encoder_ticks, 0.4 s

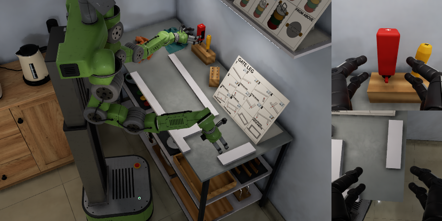R joints 14 -24 83 48 49 -110 89, 553 -251 159, 34 16 -93, 43 -90 0, 89, tips 19 -53 147, 18 52 147, -18 53 147, -18 -53 146. L joints 49 3 49 30 83 -30 17, 610 640 161, 90 38 -24, 39 -92 0, 74, tips 18 45 147, 18 -46 146, -18 -45 146, -18 45 147. Torso joints 737. Base. Camera 205 -1225 1463, 7 68 -73, 99 -11 -1
2206,1780,2994,2595,2609,799,3056,89,19,-53,147,18,52,147,-18,53,147,-18,-53,146,2604,2082,2609,2385,2995,1703,2242,74,18,45,147,18,-46,146,-18,-45,146,-18,45,147,737,0,0,2048

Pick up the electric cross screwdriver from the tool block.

2206,1779,2995,2596,2610,798,3056,90,19,-53,147,18,53,147,-18,53,147,-18,-53,146,2583,2212,2488,2352,3025,1740,2193,58,18,36,146,18,-29,145,-18,-29,145,-18,29,145,737,0,0,2048
